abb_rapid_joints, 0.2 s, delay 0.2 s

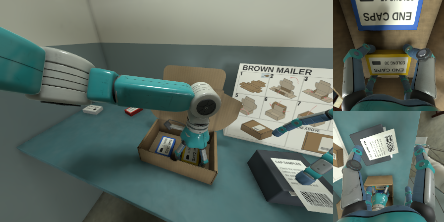R joints 59 52 -64 122 74 -91 -55, 359 -189 962, 0 1 -100, -69 72 1, 126, tips 0 -73 123, 73 0 123, 0 72 123, -72 0 123. L joints 52 14 -70 77 53 -82 -65, 409 33 798, 0 -1 -100, 69 72 -1, 78, tips 0 48 123, 45 0 123, 0 -43 123, -42 0 123. Torso joints 529. Base. Head 21 35. Camera 159 31 1141, 77 29 -57, 35 -94 0
T_ROB_R: MoveAbsJ [58.7,52.0,-64.2,122.3,74.3,-91.1,-54.7], vmax, fine, tool0;
T_ROB_R: g_MoveTo 126.1;
T_ROB_R: Set_thumb [0.0,-72.7,123.1];
T_ROB_R: Set_index [72.7,0.0,123.3];
T_ROB_R: Set_middle [0.0,72.2,123.5];
T_ROB_R: Set_ring [-72.4,0.0,123.4];
T_ROB_L: MoveAbsJ [52.2,14.1,-69.7,76.8,53.4,-82.4,-64.5], vmax, fine, tool0;
T_ROB_L: g_MoveTo 78.1;
T_ROB_L: Set_thumb [0.0,48.1,123.5];
T_ROB_L: Set_index [45.3,0.0,123.1];
T_ROB_L: Set_middle [0.0,-43.4,123.0];
T_ROB_L: Set_ring [-41.7,0.0,123.1];
Set_torso [529.0];
Set_base [0.0,0.0,0.0];
Set_head [20.7,34.5];

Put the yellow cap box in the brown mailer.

T_ROB_R: Set_thumb [0.0,-72.6,123.2];
T_ROB_R: Set_index [73.7,0.0,123.3];
T_ROB_R: Set_middle [0.0,71.7,123.8];
T_ROB_R: Set_ring [-71.9,0.0,123.6];
T_ROB_L: MoveAbsJ [52.0,14.1,-69.8,76.6,53.2,-82.0,-64.6], vmax, fine, tool0;
T_ROB_L: g_MoveTo 64.1;
T_ROB_L: Set_thumb [0.0,46.1,123.5];
T_ROB_L: Set_index [41.3,0.0,123.1];
T_ROB_L: Set_middle [1.0,-39.4,122.9];
T_ROB_L: Set_ring [-38.8,0.0,123.1];
Set_head [20.6,34.6];
